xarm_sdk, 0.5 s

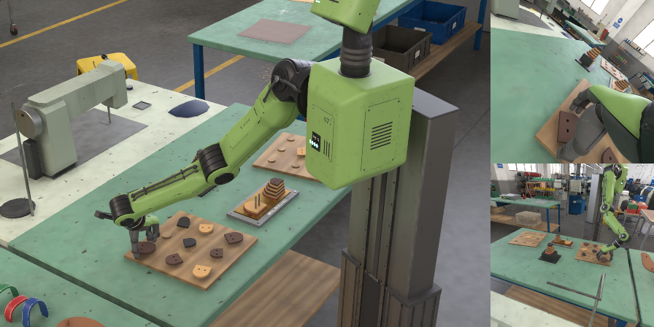R 340 -536 29, -1 -1 -100, -81 -59 1, 73, tips 15 3 124, 24 90 125, 7 91 125, -10 40 66. Base. Camera 985 1092 1283, -45 -74 -49, -85 52 -1
arm.set_servo_cartesian([339.9, -536.1, 29.1, 179.2, 0.2, -53.7])
arm.set_gripper_position(643)
arm.move_thumb(15.1, 2.9, 124.5)
arm.move_index(24.0, 89.9, 125.2)
arm.move_middle(6.5, 91.0, 125.1)
arm.move_ring(-9.9, 40.1, 65.7)
base.move(0.0, 0.0, 0.0)

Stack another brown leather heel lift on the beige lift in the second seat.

arm.set_servo_cartesian([339.6, -536.8, 29.0, 179.1, 0.3, -53.6])
arm.set_gripper_position(558)
arm.move_thumb(15.1, 7.9, 124.5)
arm.move_index(24.0, 83.9, 125.2)
arm.move_middle(6.6, 86.0, 125.1)
arm.move_ring(-9.9, 40.3, 65.4)
base.move(0.2, 0.0, 0.0)
